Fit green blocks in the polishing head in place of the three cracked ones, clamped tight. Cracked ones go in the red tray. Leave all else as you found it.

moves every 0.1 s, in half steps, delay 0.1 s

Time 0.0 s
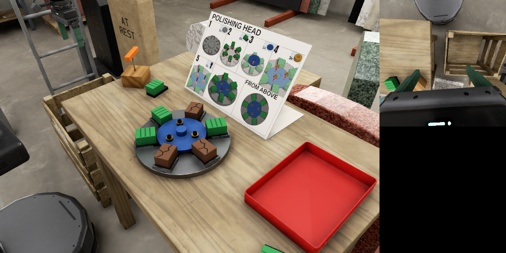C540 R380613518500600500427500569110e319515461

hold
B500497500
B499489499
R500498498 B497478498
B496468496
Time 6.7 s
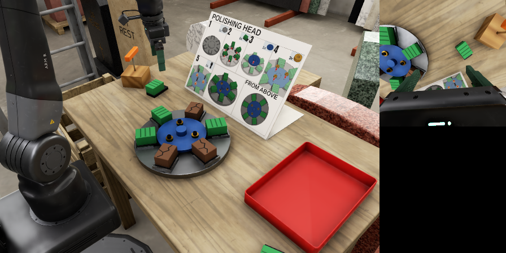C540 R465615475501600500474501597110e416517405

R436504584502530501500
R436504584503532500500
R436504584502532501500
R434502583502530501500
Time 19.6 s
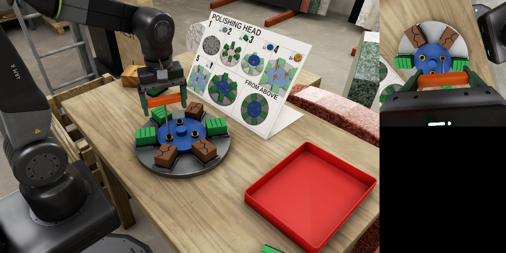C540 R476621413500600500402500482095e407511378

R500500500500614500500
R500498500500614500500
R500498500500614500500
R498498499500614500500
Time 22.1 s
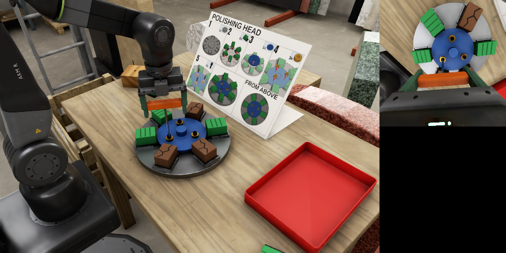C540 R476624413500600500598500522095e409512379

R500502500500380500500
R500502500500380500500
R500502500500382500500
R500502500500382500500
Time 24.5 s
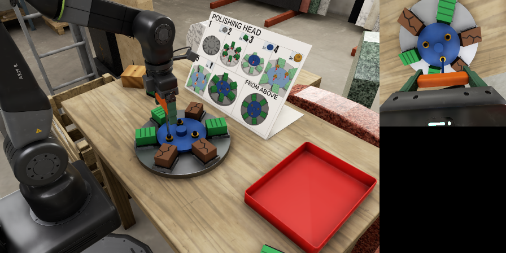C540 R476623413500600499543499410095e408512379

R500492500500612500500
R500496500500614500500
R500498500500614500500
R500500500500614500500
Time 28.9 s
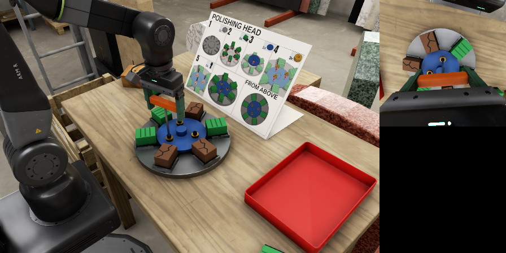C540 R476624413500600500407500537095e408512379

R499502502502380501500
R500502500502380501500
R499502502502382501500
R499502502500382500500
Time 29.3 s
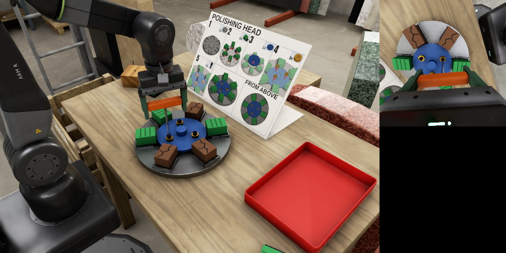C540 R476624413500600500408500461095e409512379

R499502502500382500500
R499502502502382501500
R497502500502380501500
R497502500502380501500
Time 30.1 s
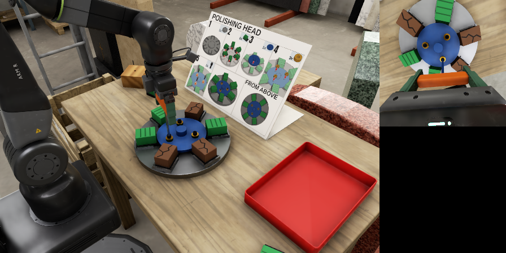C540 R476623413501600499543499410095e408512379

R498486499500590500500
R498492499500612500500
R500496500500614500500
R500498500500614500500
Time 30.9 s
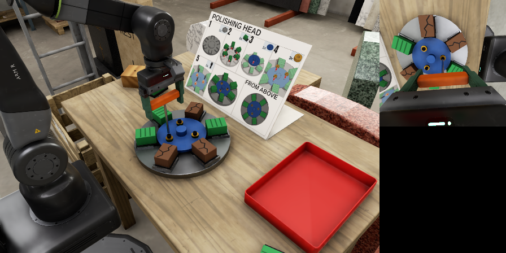C540 R476621413500600500412500452095e407511378

R500498500500614500500
R500498500500614500500
R497500500500614500500
R497500500500614500500
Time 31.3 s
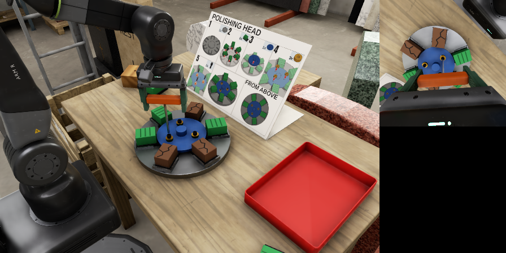C540 R476620413500600500403500525095e407511377

R500498500500614500500
R500498500502614501500
R500500500502614501500
R498500499500614500500
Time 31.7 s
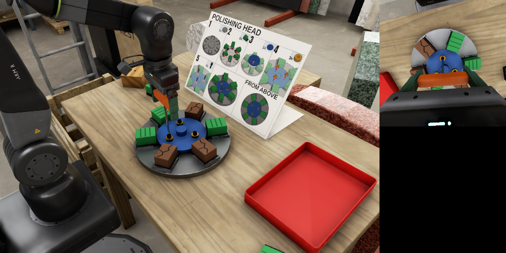C540 R476620413500600500456500590095e407511378

R500500500500614500500
R500498500500614500500
R500498500500614500500
R498500499500614500500
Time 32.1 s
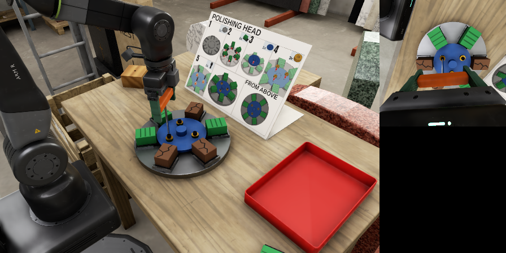C540 R476621413500600500539500592095e407511378

R498500499500614500500
R500500500500614500500
R500502500500608500500
R500506500500582500500
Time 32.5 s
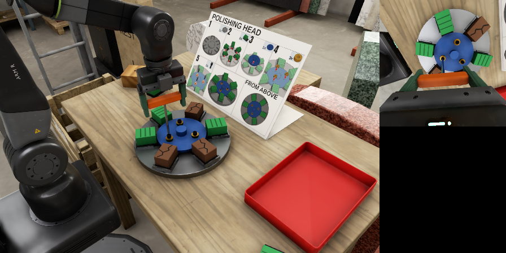C540 R476621413500600500595500530095e407511378

R498508499500552500500
R500512500500524500500
R500514500
hold
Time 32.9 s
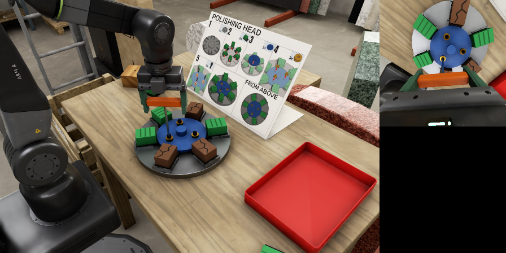C540 R476623413500600500599500487095e408512379

hold
R497502500500452500500
R497502500500404500500
R498502499500384500500
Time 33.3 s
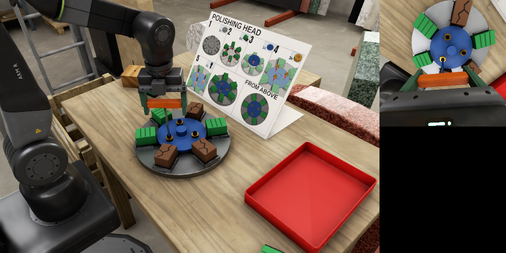C540 R476624413500600500600500501095e408512379

R500502500500382500500
R500502500500382500500
R500502500500380500500
R500502500500380500500
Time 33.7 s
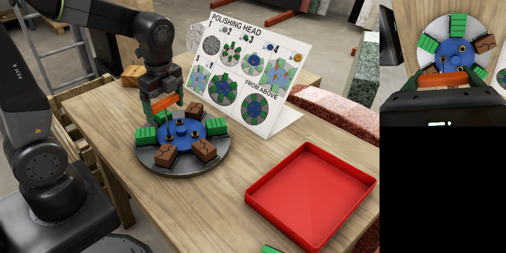C540 R476624413500600500564500577095e408512379

R500502500500382500500
R500502500500382500500
R500502500500380500500
R500502500500380500500
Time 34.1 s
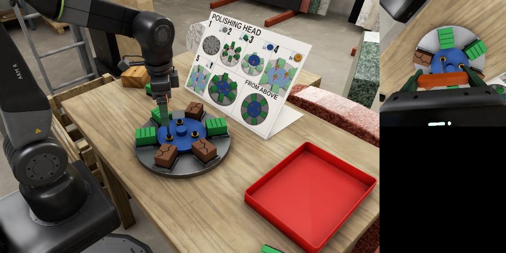C540 R476623413500600500481500598095e408512379

R499502502500382500500
R499502502500382500500
R499502502500382500500
R500502500502380501500
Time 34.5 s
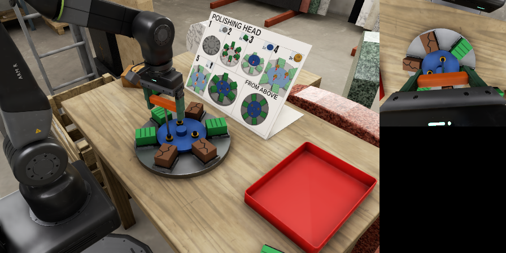C540 R476623413500600500412500547095e408512379

R500502500502380501500
R499502502500382500500
R499502502500382500500
R499502502502380501500
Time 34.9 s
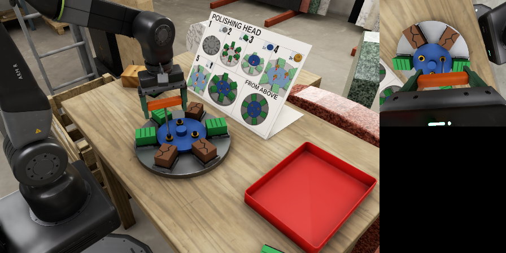C540 R476623413500600500408500462095e408512379

R499502502502380501500
R497502500500382500500
R497502500500382500500
R497502500502382501500
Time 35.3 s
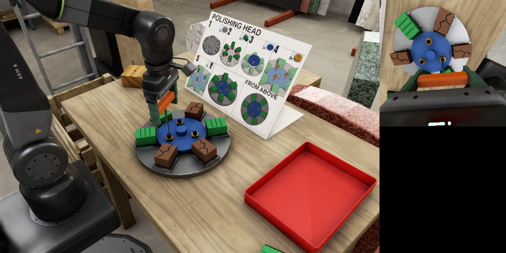C540 R476623413501600500482500402095e408512379

R500500500500390503500
R499494502500430500500
R497486500500482500500
R498482499500542500500
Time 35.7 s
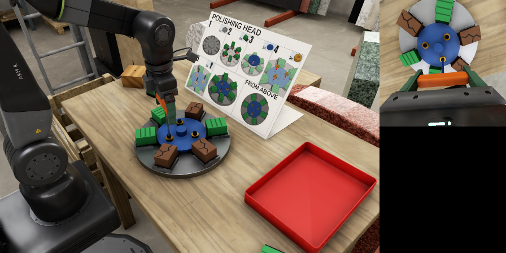C540 R476623413500600500543499410095e408512379

R500486500502590501500
R500492500500610500500
R500496500500614500500
R500498500500614500500
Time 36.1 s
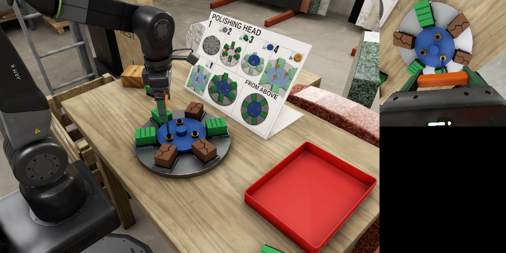C540 R476620413500600500490500400095e407511378

R498500499500614500500
R498500499500614500500
R500500500500614500500
R500500500500614500500
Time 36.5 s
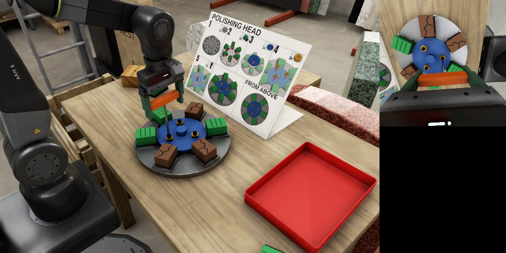C540 R476620413500600500418500443095e407511377

R498500499500614500500
R498498499500614500500
R500498500500614500500
R500498500499614502500
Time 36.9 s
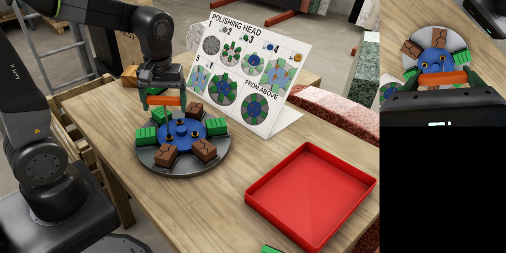C540 R476620413500600500406500535095e407511377

R499500502499614502500
R499500502500614500500
R498500499501614498500
R498498499500614500500
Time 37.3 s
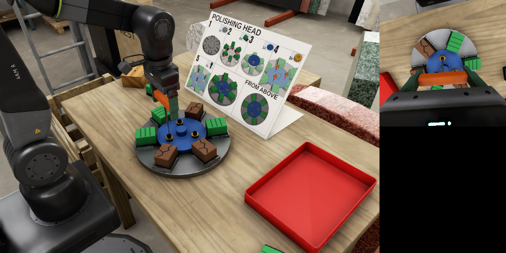C540 R476620413500600500465500594095e407511377

R500498500500614500500
R500500500500614500500
R498500499500614500500
R498498499500614500500
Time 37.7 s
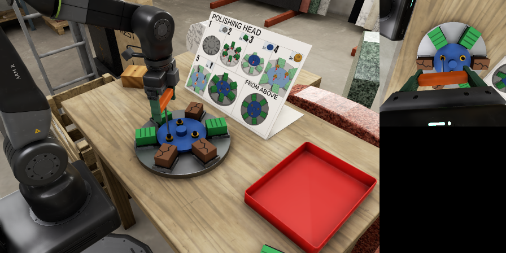C540 R476620413500600500539500592095e407511378

R500498500500614500500
R500502500500614500500
R500504500500610500500
R500506500500582500500
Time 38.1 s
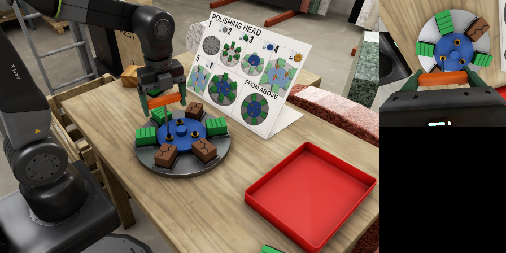C540 R476620413500600500595500531095e407511378

R498508499500550500500
R498510499498524499500
R497512500
R500510500
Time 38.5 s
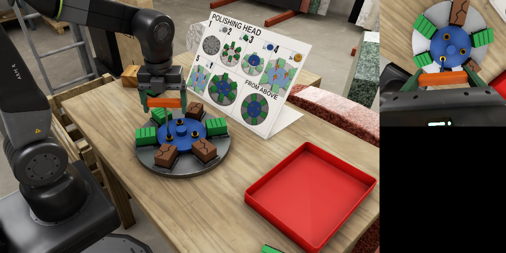C540 R476622413500600500599500488095e408512378

hold
hold
R500506500500452500500
R500502500500402500500
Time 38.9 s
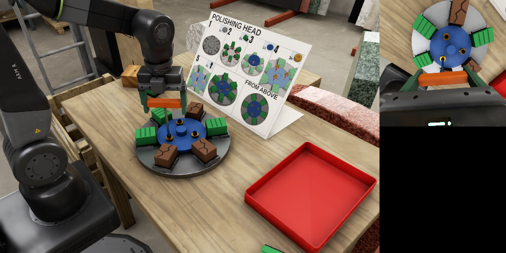C540 R476622413500600500600500491095e408512378

R500502500500382500500
R500502500500380500500
R500502500500382500500
R500502500500382500500
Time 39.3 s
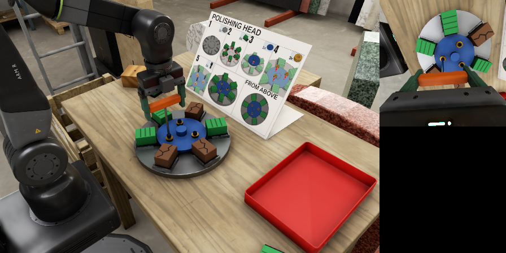C540 R476622413500600500579500562095e408512378

R500502500500380500500
R500502500500380500500
R500502500500382500500
R500502500500382500500
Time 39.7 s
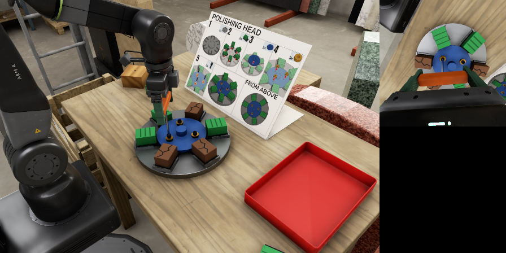C540 R476622413500600500502500600095e408512378

R500502500500380500500
R500502500500380500500
R500502500500380500500
R500502500500380500500
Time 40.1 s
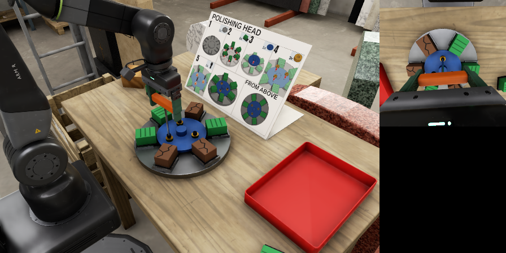C540 R476622413500600500424500565095e408512378

R499502502500382500500
R499502502500382500500
R499502502500380500500
R500502500502380501500
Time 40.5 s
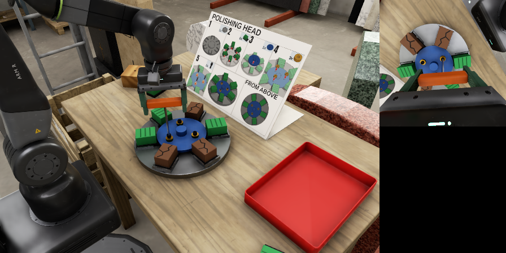C540 R476622413500600500401500483095e408512378

R500502500502382501500
R499502502500382500500
R499502502500380500500
R499502502500380500500
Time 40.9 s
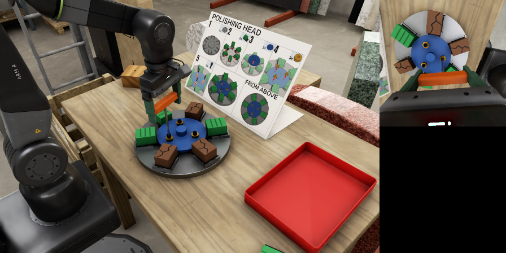C540 R476622413500600500451500413095e408512378

R500502500502380501500
R500500500502388501500
R499494502500430500500
R499486502500482500500
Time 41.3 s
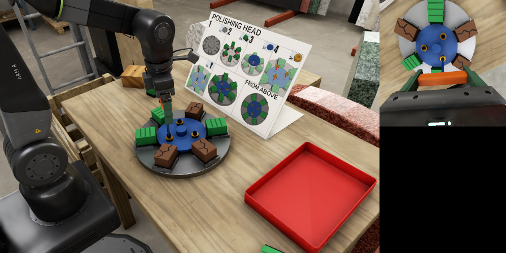C540 R476622413500600500541500409095e408512378

R500482500500544500500
R498486499502592501500
R498492499500610500500
R500496500500612500500
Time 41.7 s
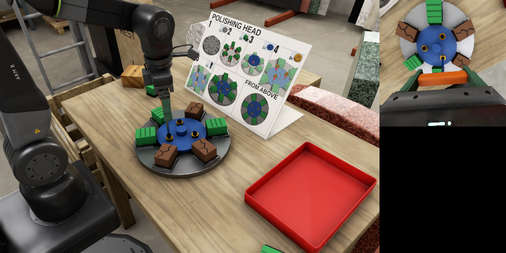C540 R476619413500600500511500401095e406511377

R500500500500614500500
R500500500500614500500
R498500499498614499500
R498500499500614500500
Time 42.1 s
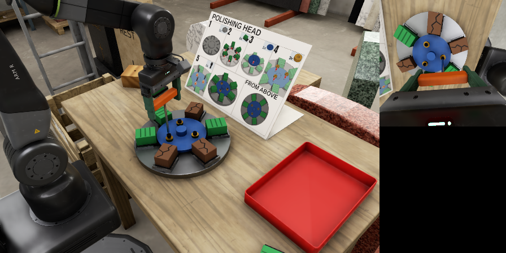C540 R476619413500600500425500434095e406511377

R500500500500614500500
R500498500499614502500
R499498502500614500500
R498500499500614500500
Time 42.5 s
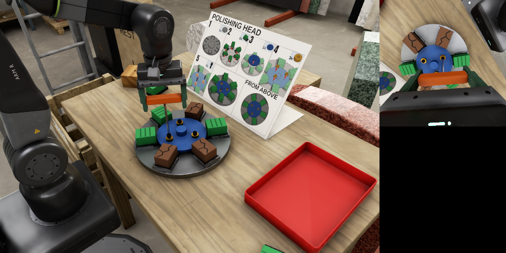C540 R476619413500600500401500514095e406511377

R498500499500614500500
R500500500500614500500
R500498500500614500500
R500498500500614500500
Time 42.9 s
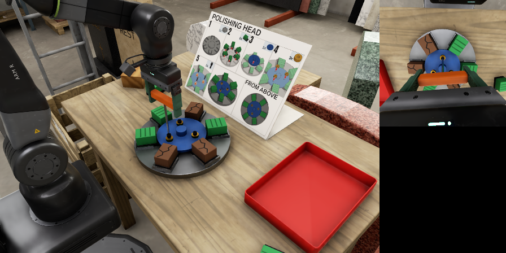C540 R476619413500600500437500578095e406511377

R500500500500614500500
R497500500500614500500
R498500499500614500500
R500498500500614500500
